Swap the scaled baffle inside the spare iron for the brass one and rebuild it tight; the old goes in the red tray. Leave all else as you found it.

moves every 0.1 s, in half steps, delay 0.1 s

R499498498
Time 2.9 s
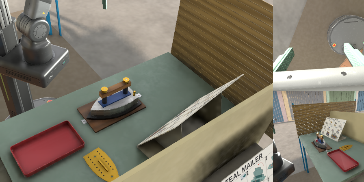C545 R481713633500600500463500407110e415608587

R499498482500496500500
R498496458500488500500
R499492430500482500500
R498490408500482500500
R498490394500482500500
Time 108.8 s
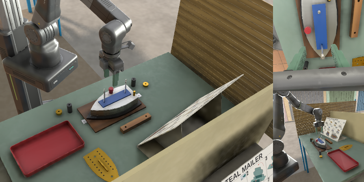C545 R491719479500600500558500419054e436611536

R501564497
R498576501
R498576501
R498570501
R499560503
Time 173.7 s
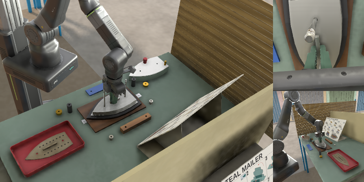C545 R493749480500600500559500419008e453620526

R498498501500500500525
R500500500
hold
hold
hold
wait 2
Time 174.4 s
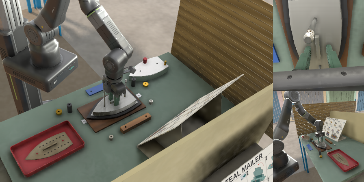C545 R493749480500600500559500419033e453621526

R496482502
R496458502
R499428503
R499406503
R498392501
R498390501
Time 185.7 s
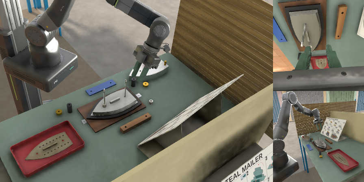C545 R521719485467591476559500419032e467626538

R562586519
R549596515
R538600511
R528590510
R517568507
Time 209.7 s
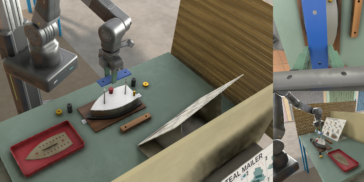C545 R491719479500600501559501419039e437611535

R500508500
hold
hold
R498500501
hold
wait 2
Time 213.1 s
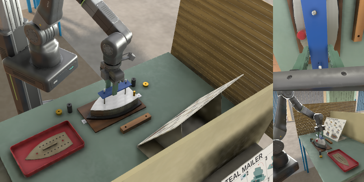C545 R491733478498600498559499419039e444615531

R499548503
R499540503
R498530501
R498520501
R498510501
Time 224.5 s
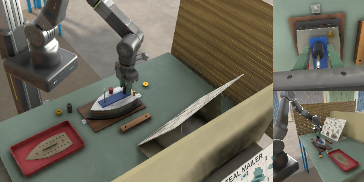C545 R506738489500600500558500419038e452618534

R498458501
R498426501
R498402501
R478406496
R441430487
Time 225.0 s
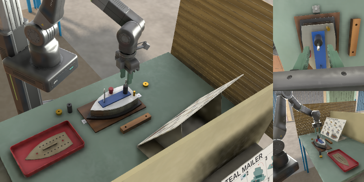C545 R504719489500600500558500419038e442612538

R411458478
R396482472
R394498471
R392510472
R394522473
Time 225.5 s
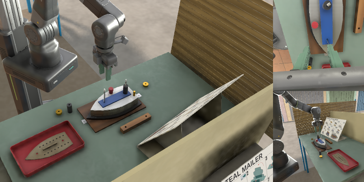C545 R478715481500600500559500419038e426607541

R400538474
R408554477
R415568478
R423578480
R431584482
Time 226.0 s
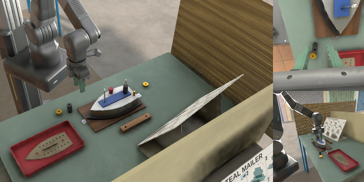C545 R454730475500600500558500419038e423608534

R445576486
R464560492
R483538498
R494516501
hold
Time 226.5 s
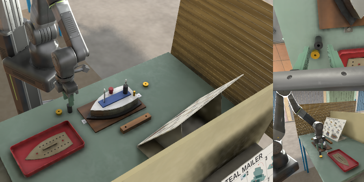C545 R446744472500600500559500419038e427611525

hold
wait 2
R501500502
R503500501
hold
hold
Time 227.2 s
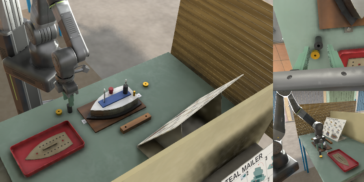C545 R446744472500600500558500419038e428611525

hold
R499520503
R499540503
R500548500
R500540500
R499524503
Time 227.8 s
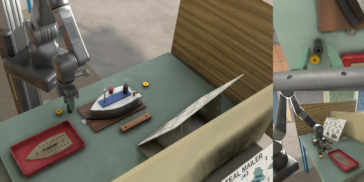C545 R446752472500600500558500419038e432615518

hold
hold
hold
R498498501500500500462
hold
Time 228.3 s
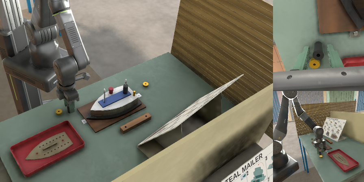C545 R446754472500600500558500419038e433616517

hold
hold
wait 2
R501496502
R501484502
R503466501
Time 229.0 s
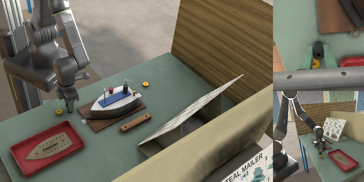C545 R446753472500600500558500419021e432615518

R513440502
R529420503
R543412504
R552412504
R556412502
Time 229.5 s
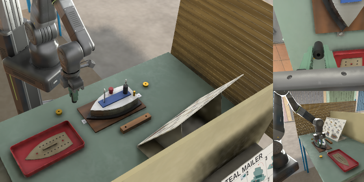C545 R455733473500600500558500419021e426609532

R558414503
R563418503
R569424501
R581442502
R585466502
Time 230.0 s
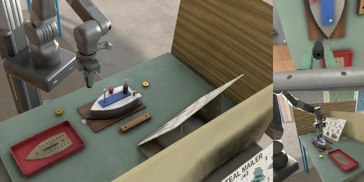C545 R473712473500600500558500419021e425607538

R569506501
R547534502
R522534502
R505518502
hold
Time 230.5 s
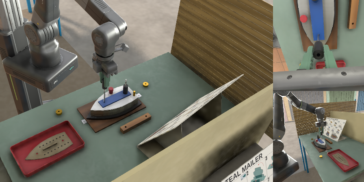C545 R484716473500600500558500419021e433610534

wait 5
R496498502
hold
hold
hold
R498502501
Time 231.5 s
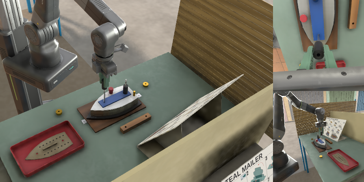C545 R484717473500600500558500419021e433610534

R498506501
R498508501
R499510503
R499510503
R498510501
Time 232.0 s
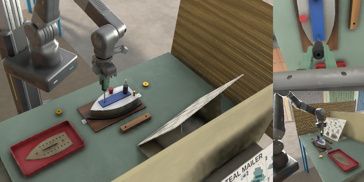C545 R484719473500600500558500419021e434610534

R498510501
R498510501
R501510502
R501510502
R498506501
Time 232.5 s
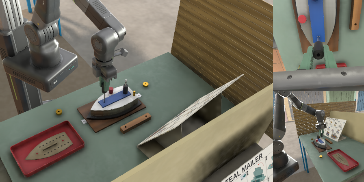C545 R484722473500600500558500419021e435611532

hold
hold
hold
R499524503
R499552503
R498564501
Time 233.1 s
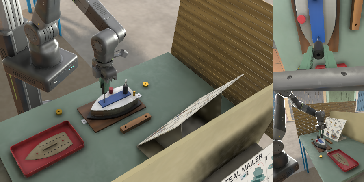C545 R484726473500600500558500419021e438613530

R498560501
R498544501
R499524503
R499508503
hold
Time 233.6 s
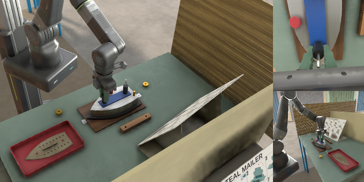C545 R484738473500600500558500419021e443616527

R498500501
hold
R498500501500500500521
hold
hold
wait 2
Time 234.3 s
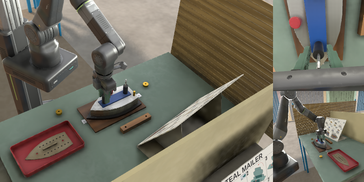C545 R484738473500600500558500419042e443616526

hold
R499494503
R499472503
R498442501
R498412501
R504398498
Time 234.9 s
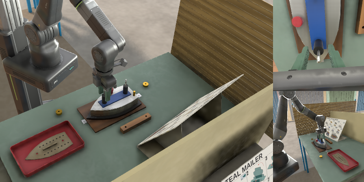C545 R483730473500600500558500419042e437612531

R529416487
R556448474
R576492464
R579528462
R572556466
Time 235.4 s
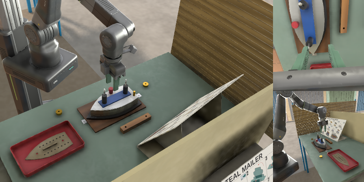C545 R496716467500600500558500419042e444616527

R564572472
R556580474
R553582476
R547584477
R541580480
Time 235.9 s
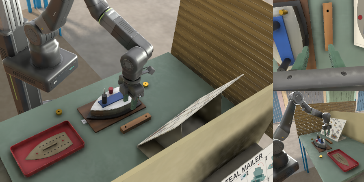C545 R513736460499600500558501419042e462630516

R529564487
R515546494
R504522500
R501506502
hold
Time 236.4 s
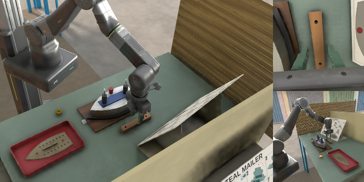C545 R519749457500600500558500419042e468637513

hold
R498518501
R498536501
R499540503
R499532503
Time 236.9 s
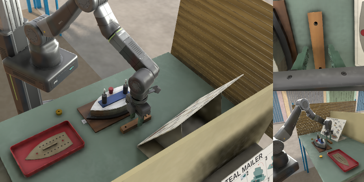C545 R519756457500600500558500419042e470640511

R497520504
R498506501
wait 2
R498498501500500500460
R498498501500500500460
R498498501500500500460
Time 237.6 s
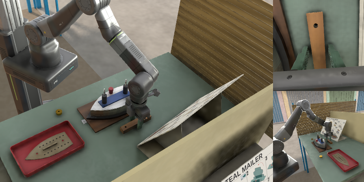C545 R519758457500600500558500419042e471641511

R499498503500500500466
hold
hold
R500496500
R500482500
R496464502
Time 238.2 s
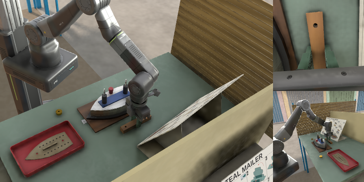C545 R519757457500600500558500419025e470641511

R490438510
R481418519
R474408528
R468408533
R465408537
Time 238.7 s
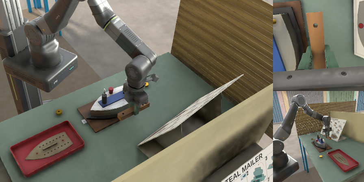C545 R514737462500600500558500419025e460628519

R464408538
R463412541
R457418543
R448442555
R440472562
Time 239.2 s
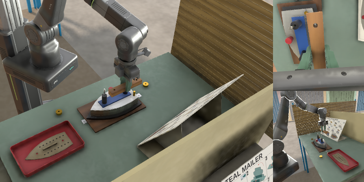C545 R502715474500600500558500419025e443614532

R451510552
R468534533
R485534515
R496516505
R498504501
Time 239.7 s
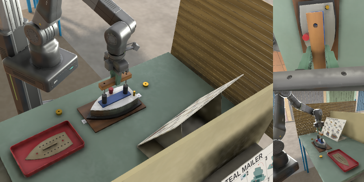C545 R495720481500600500558500419025e439612536

hold
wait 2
R498504501
R498508501
R498510501
R498510501
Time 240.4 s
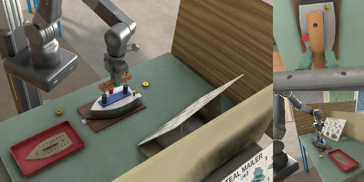C545 R495722481500600500558500419025e440612535

R499510503
R499510503
R498510501
R498510501
R498508501
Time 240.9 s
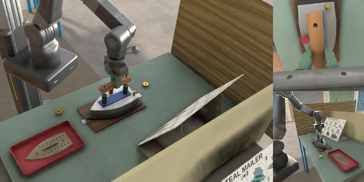C545 R495725481500600500558500419025e441613534

R498508501499500498500
hold
hold
hold
R499510503
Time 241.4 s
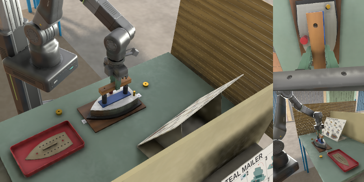C545 R495727481500600500558500419025e442613534

R499520503
R498522501
R498518501
hold
R498502501
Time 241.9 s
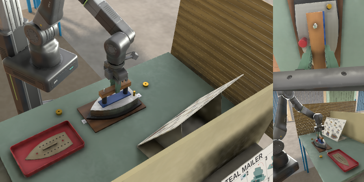C545 R495731481500600500558500419025e444614532

hold
hold
R498500501500500500517
hold
hold
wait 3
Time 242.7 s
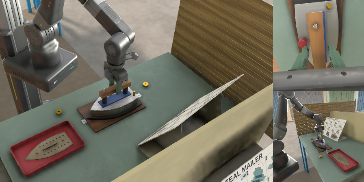C545 R495732481500600500558500419042e444614532

R498490501
R498474501
R499452503
R499432503
R478430498
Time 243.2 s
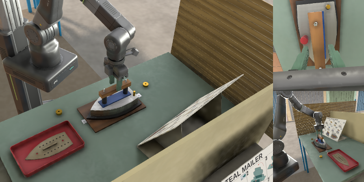C545 R495722481500600500558500419042e440612535

R441442488500498500500
R409464483
R395488482500498500500
R395514482
R397534481
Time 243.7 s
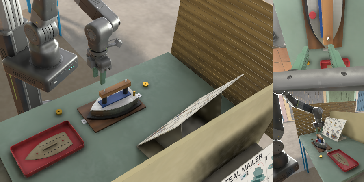C545 R473716477501600500560499420042e425607539

R402550482501498502500
R409562483
R415570485498498501500
R417574486498498501500
R420576486
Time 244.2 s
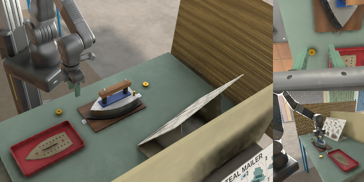C545 R448732472501600500561500421042e423608532

R423578484498498501500
R437570488
R459556495
R478534498501498502500
R491514500
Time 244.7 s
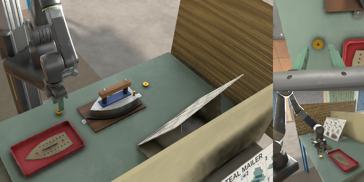C545 R434749469500600501562500422042e425613518

R498502501498500501500
hold
hold
R501518502500500500497
R501536502500500500497
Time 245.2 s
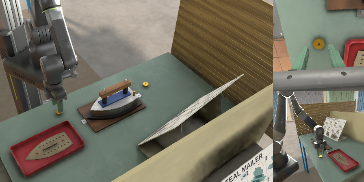C545 R434751469500600500562500422042e426614517

R503540501
R501534502
R499520503
hold
hold
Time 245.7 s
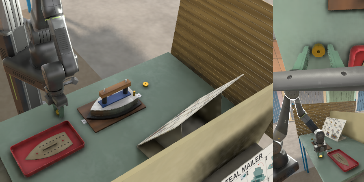C545 R434758469500600500562500422039e429617511

hold
hold
R501500502500500500461
hold
hold
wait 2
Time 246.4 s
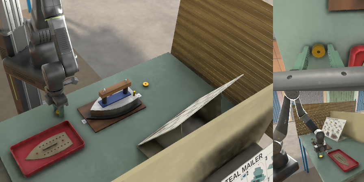C545 R434758469500600500562500422035e430617511

R499498503
hold
hold
R498490501
R500476500
R508452502500492500500
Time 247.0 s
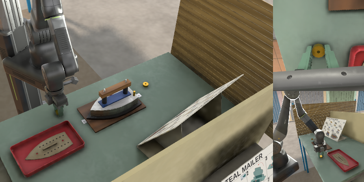C545 R434757469500600500562500422026e428616513

R525430505500476500500
R542418507500464500500
R556416506500460500500
R562418505500460500500
R565422506500460500500
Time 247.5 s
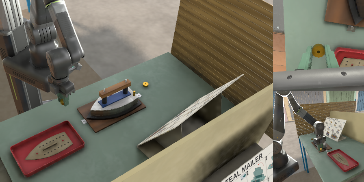C545 R444738470500600500581500441026e424609529

R566424508502460499500
R567424507502460499500
R570428508501460497500
R576436507499460498500
R585456506500460500500
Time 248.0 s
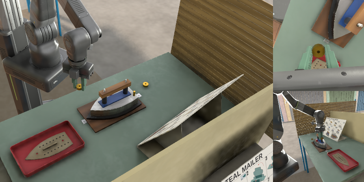C545 R463717471500600500597500475026e423607537

R593482509500462500500
R584512509502462499500
R560534506502460499500
R533540503499470498500
R510526501499486498500
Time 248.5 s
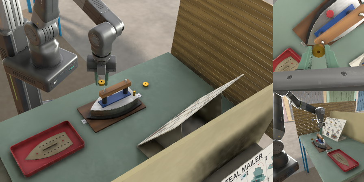C545 R483718473499600501599501511026e434611533

R499510503
hold
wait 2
R498500501
R498502501
R498506501
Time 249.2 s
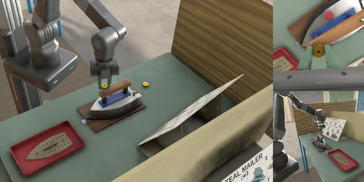C545 R484721473500600500599500515026e435611533

R499510503
R499510503
R498510501
R498510501
R498510501
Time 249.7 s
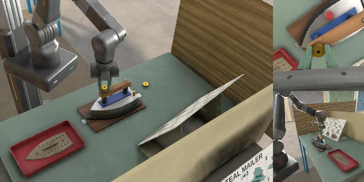C545 R484724473500600500599500515026e436612532

hold
hold
R498500501500544500500
R498500501500590500500
R499500503500608500500
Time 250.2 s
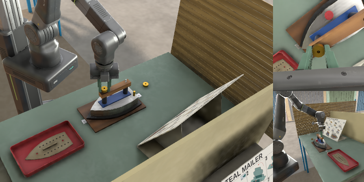C545 R484725473500600500600500492025e437612531

R499500503500608500500
R499500503500608500500
R498500501500610500500
R498500501500610500500
R498500501500608500500
